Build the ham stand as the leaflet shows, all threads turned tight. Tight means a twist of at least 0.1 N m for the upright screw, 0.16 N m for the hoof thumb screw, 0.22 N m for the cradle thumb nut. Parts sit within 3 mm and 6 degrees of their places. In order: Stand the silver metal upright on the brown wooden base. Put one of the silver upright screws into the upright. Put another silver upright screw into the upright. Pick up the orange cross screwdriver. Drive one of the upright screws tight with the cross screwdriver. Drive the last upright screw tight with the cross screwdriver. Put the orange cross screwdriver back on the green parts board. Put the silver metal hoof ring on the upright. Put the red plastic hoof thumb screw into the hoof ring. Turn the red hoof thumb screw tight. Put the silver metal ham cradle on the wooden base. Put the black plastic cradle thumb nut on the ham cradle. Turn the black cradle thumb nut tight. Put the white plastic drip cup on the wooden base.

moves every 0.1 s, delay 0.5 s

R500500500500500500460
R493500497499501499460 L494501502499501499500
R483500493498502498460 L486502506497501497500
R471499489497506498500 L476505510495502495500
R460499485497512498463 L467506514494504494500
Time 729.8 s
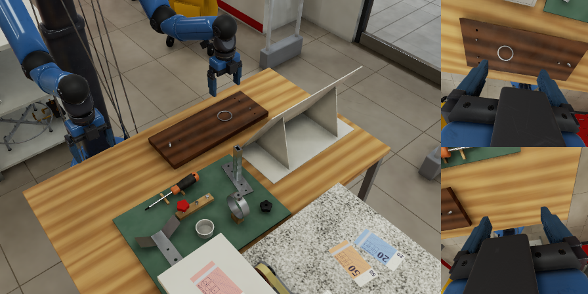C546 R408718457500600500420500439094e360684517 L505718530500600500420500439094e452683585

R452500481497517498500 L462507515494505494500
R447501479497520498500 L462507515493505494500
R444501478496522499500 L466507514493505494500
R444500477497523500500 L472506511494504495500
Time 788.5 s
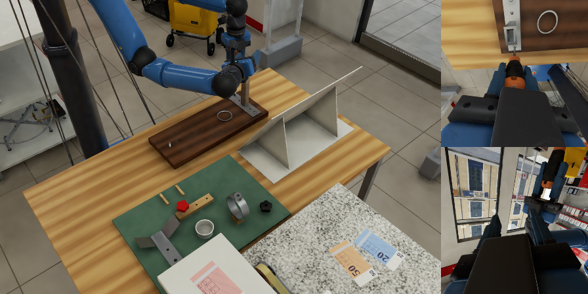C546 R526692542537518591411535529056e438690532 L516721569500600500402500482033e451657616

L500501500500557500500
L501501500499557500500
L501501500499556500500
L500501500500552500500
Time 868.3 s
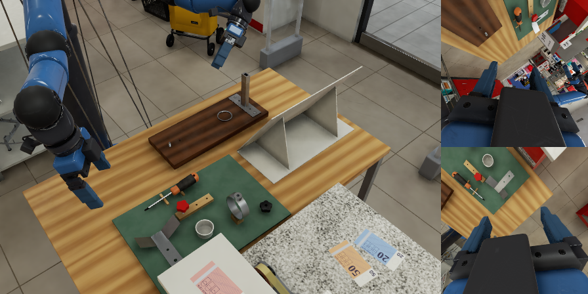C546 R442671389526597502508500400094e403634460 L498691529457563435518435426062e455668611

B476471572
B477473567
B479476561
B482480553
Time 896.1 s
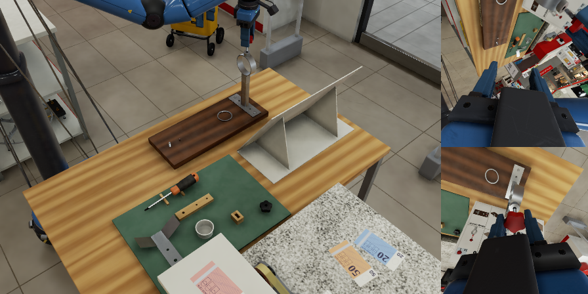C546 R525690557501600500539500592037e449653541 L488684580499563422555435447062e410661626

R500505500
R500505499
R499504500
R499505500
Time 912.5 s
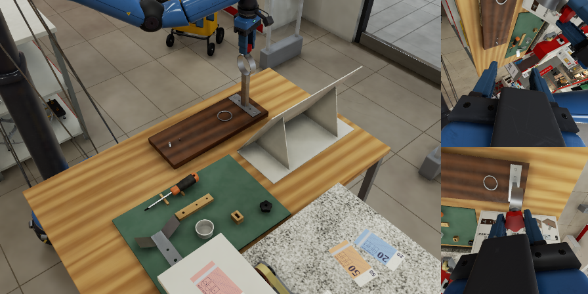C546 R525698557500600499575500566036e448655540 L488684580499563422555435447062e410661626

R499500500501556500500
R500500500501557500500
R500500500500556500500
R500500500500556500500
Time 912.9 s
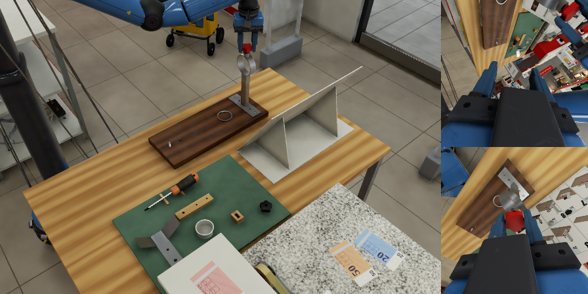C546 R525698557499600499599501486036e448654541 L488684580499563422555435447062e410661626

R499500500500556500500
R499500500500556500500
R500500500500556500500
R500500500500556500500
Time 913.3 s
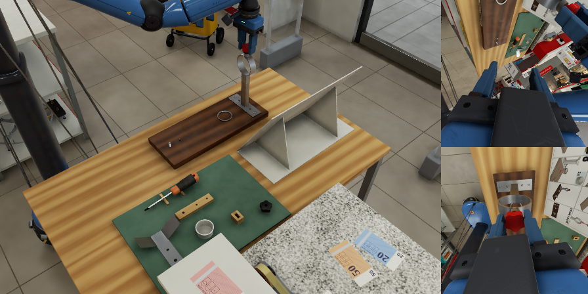C546 R525698557499600501553501415036e448654540 L488684580499563422555435447062e410661626

R499500500500557500500
R499500500500557500500
R499500500500556500500
R499500500500556500500
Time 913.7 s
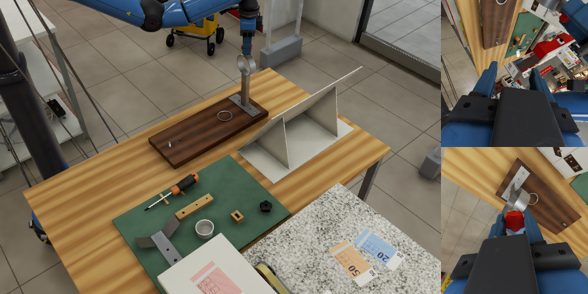C546 R525698557500600501469501405036e448655540 L488684580499563422555435447062e410661626

R499500500501556500500
R499500500501556500500
R499500500500556501500
R500500500500556501500
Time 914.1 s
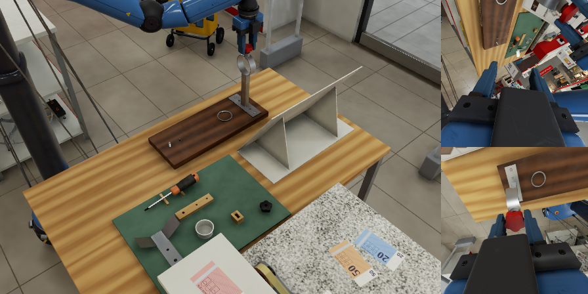C546 R525698557501600501407501463036e448655540 L488684580499563422555435447062e410661626

R499500500500552500500
R499500500500533500500
hold
hold
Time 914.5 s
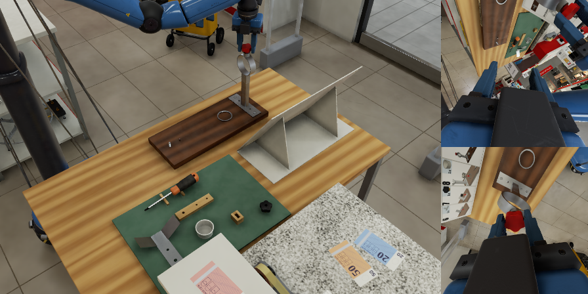C546 R525698557502600500412501547036e447656540 L488684580499563422555435447062e410661626

hold
R499500500501500500514
R499500500501500500512
hold
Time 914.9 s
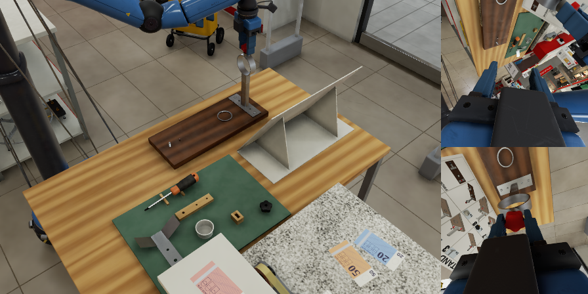C546 R525698557501600499454501589036e447655540 L488684580499563422555435447062e410661626

hold
hold
hold
R500499500500487500500
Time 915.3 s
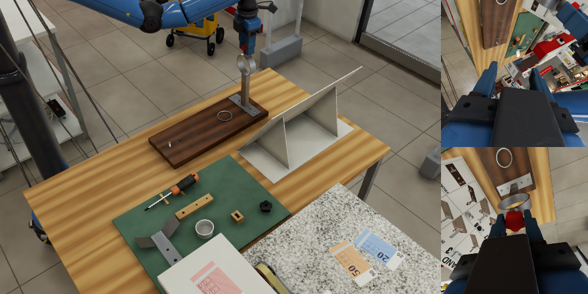C546 R525698557502600500454501589036e447656540 L488684580499563422555435447062e410661626

R500499500500464500500
R500500500500449500500
R500500499500445500500
R500499500500444500500
R500499500500444499500
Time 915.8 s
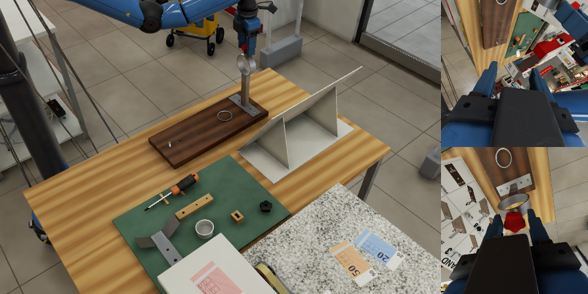C546 R525698557501600500452500588048e447656540 L488684580499563422555435447062e410661626

R499499500500444499500
R499500500499444500500
R500500500499444500500
R500499500500444500500
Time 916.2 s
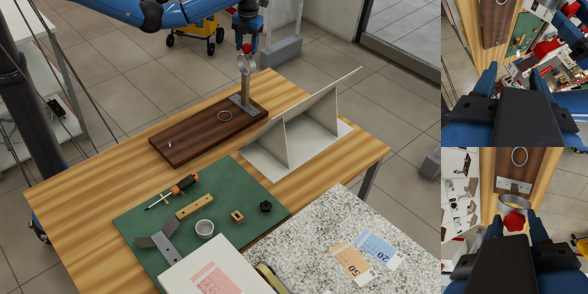C546 R525698557501600501404500530048e448655540 L488684580499563422555435447062e410661626

R500499500500444500500
R500500500500444500500
R499500500500443500500
R499499500500444500500
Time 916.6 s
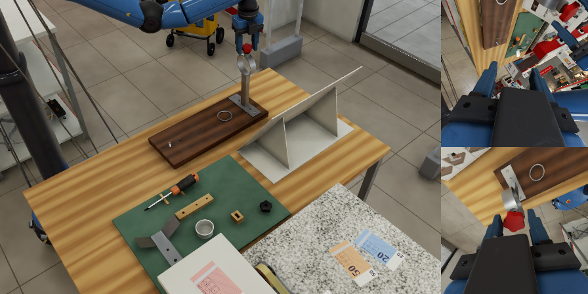C546 R525698557500600501416501446048e448655540 L488684580499563422555435447062e410661626

R500499500500444500500
R500500500500444500500
R499500500500444500500
R499500500500444500500
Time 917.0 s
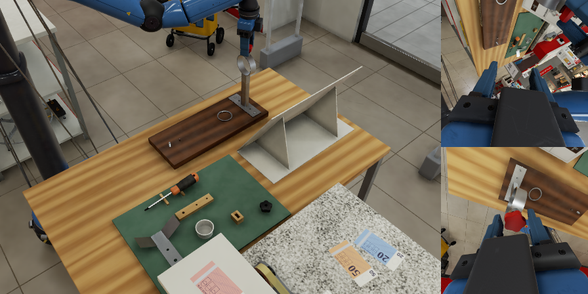C546 R525698557499600501487501401048e448654540 L488684580499563422555435447062e410661626

R500500500500444499500
R500500500500444499500
R499499500500444500500
R499499500500444500500
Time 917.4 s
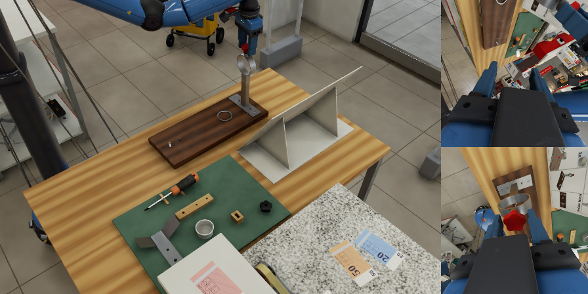C546 R525698557499600500567501426048e449654540 L488684580499563422555435447062e410661626

R500499500500444500500
R500500500500444499500
R500500500500444499460
R499500500500443500460
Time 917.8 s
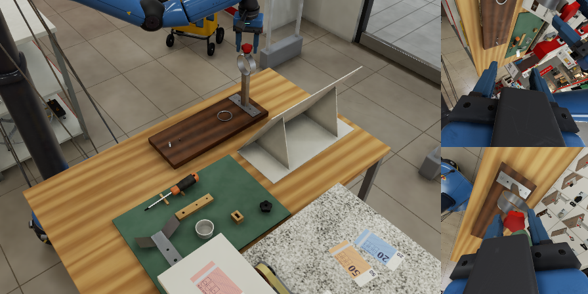C546 R525698557499600500600501504048e448654540 L488684580499563422555435447062e410661626

R500499500500457500460
R500499499500480500500
R500499499500495500461
hold
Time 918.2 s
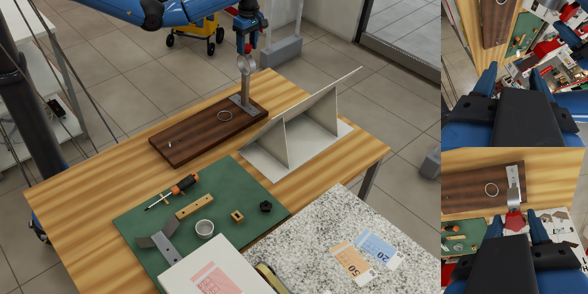C546 R525698557500600499562500579048e448655540 L488684580499563422555435447062e410661626

hold
hold
hold
hold
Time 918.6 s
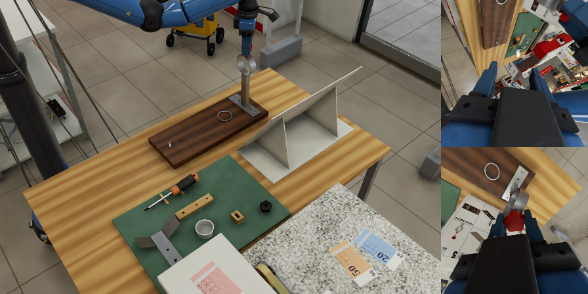C546 R525698557500600500515500599036e448655540 L488684580499563422555435447062e410661626

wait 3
R499499500
hold
hold
R499498500500524500500
R499499500500548500500
R499499500500556500500
R499499500500556500500
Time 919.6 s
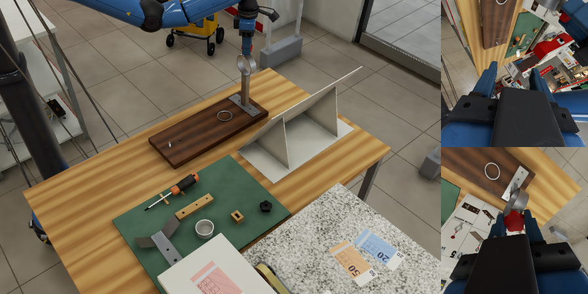C546 R525698557501600500515500599036e448655540 L488684580499563422555435447062e410661626

R499499499500556501500
R499499499500556501500
R499499500500556501500
R499499500500556501500
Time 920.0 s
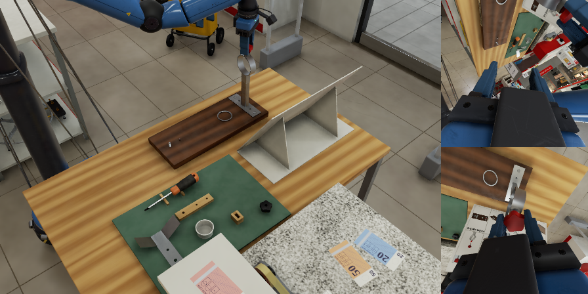C546 R525698557500600500559500581036e448655540 L488684580499563422555435447062e410661626

R499499500500556501500
R499499500500557501500
R499499500500557501500
R498499500500556500500
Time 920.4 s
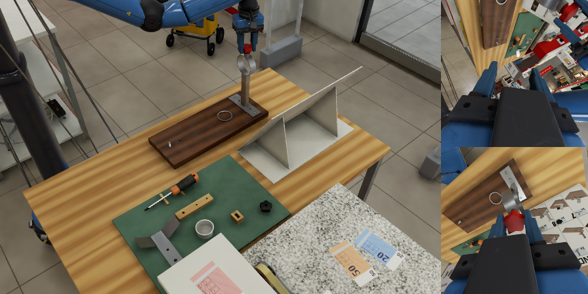C546 R525698557500600500600500507036e448655540 L488684580499563422555435447062e410661626

R498499500500556500500
R499499500501556501500
R499499500501556501500
R499499500500556500500
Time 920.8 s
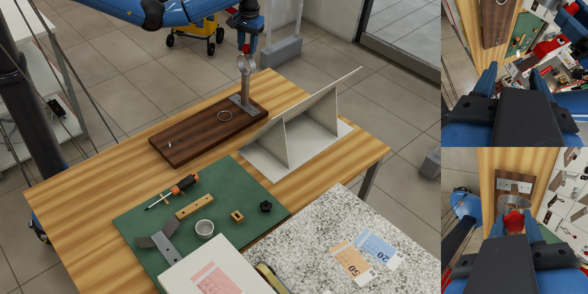C546 R525698557499600500569501428036e448654540 L488684580499563422555435447062e410661626

R499499500500556500500
R499499500501556500500
R499499500501556500500
R499499500500556500500
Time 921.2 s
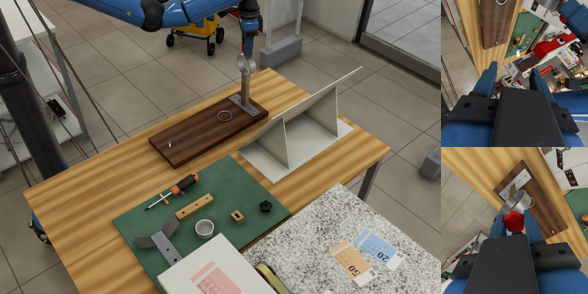C546 R525698557500600501490501400036e448655540 L488684580499563422555435447062e410661626

R499499500500557500500
R500499500500557500500
R500499500500556500500
R499499500500556500500
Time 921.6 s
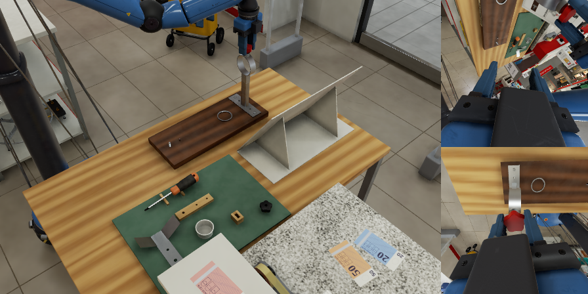C546 R525698557500600501418501443036e448655540 L488684580499563422555435447062e410661626

R499499500500556500500
R500499500500552500500
R500499500500532500500
R499498500500511499500
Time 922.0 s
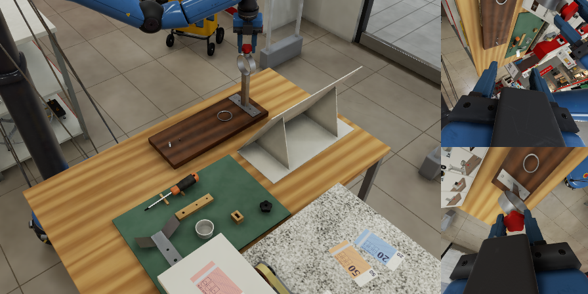C546 R525698557501600501404500527036e448655540 L488684580499563422555435447062e410661626

hold
hold
R500499500500500500500
hold
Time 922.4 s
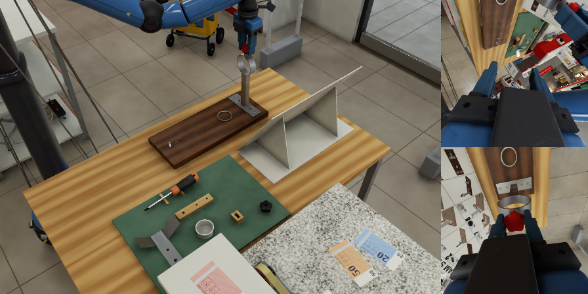C546 R525698557501600500451500587036e448655540 L488684580499563422555435447062e410661626

R500498500500500500514
R500498500500500500512
hold
R499499500
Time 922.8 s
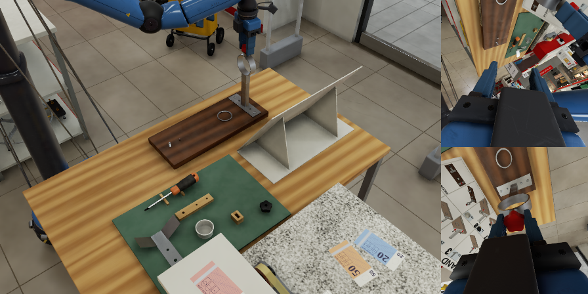C546 R525698557501600500454501589036e447656540 L488684580499563422555435447062e410661626

hold
hold
R500500500500487500500
R500500500500464500500
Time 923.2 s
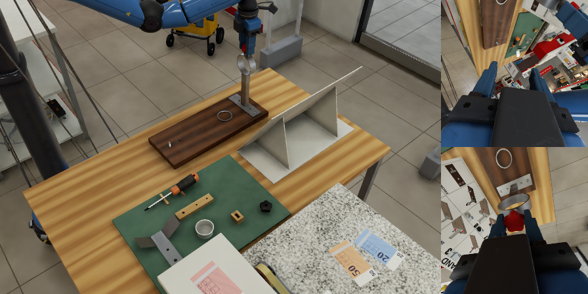C546 R525698557501600500454500589036e448655540 L488684580499563422555435447062e410661626

R500500499500448500500
R499500499500444499500
R499499500500443499500
R499499500500443500500
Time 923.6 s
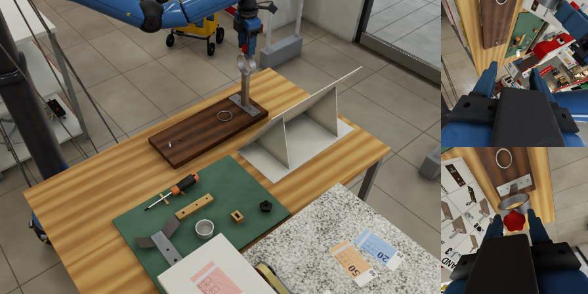C546 R525698557501600500452500588048e448655540 L488684580499563422555435447062e410661626

R500500500500443500500
R500500500500443500500
R500499500500443500500
R500499500500444500500
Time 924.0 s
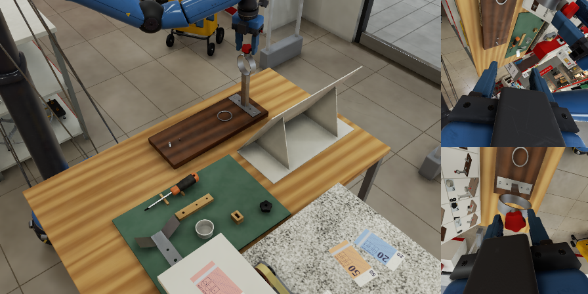C546 R525698557502600501404501529048e447656540 L488684580499563422555435447062e410661626

R500500500500444500500
R499500500500443500500
R499499500500443499500
R500499500500443499500
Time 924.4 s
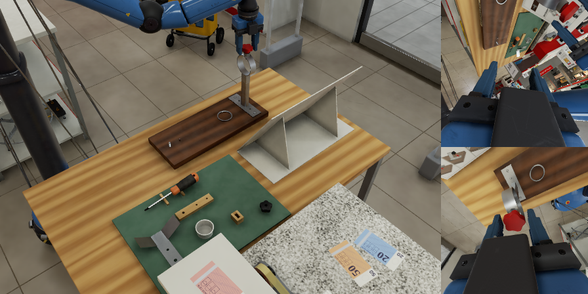C546 R525698557500600502417501444048e448655540 L488684580499563422555435447062e410661626

R500500500499443500500
R500499500499443500500
R499500500500443500500
R499500500500443500500
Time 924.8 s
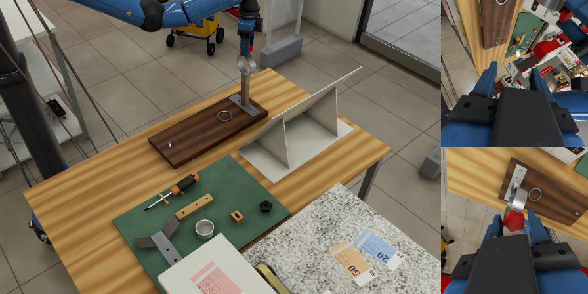C546 R525698557499600502490501401048e448655540 L488684580499563422555435447062e410661626

R499500500500443500460
R500499500500444500460
R500499500500457500460
R500500500500480499500
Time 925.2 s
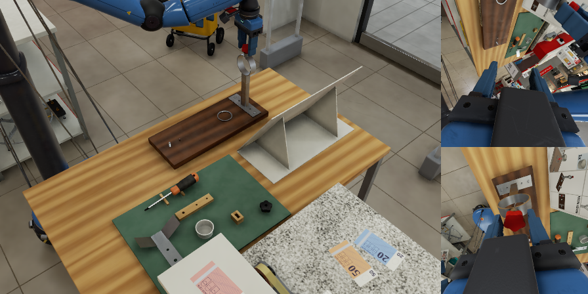C546 R525698557499600500570501429048e448654540 L488684580499563422555435447062e410661626

R499500500500507499464
R500500500500533500500
R500500500500548500500
R500500500500552500500
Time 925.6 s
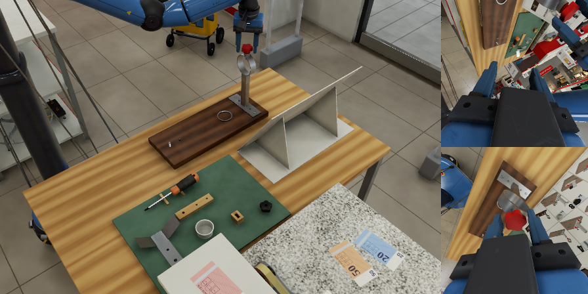C546 R525698557499600499600501506041e448654540 L488684580499563422555435447062e410661626

R500500500500552500500
R500500499500551500500
R500500499500552500500
R500500500500552500500
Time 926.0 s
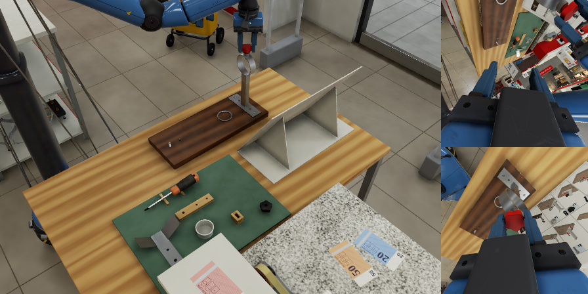C546 R525698557499600499598501482035e448654540 L488684580499563422555435447062e410661626

R499500500500551500500
R499500500500551500500
R500500499500552500500
R500500499500552501500
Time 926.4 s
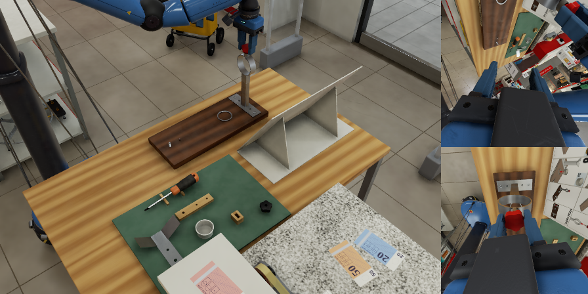C546 R525698557499600501556501417035e448654540 L488684580499563422555435447062e410661626

R499500499500540501500
R499500500500519500500
hold
hold
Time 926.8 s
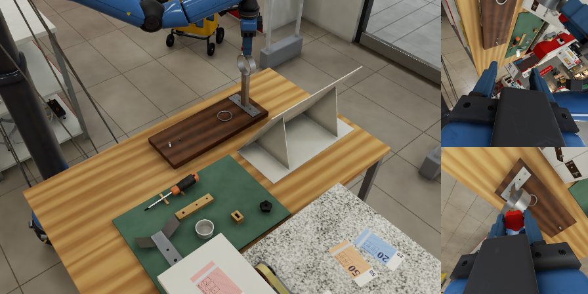C546 R525698557500600502480501402035e448655540 L488684580499563422555435447062e410661626

hold
R499500499500511501500
R499500499500522501500
R499500500500525501500
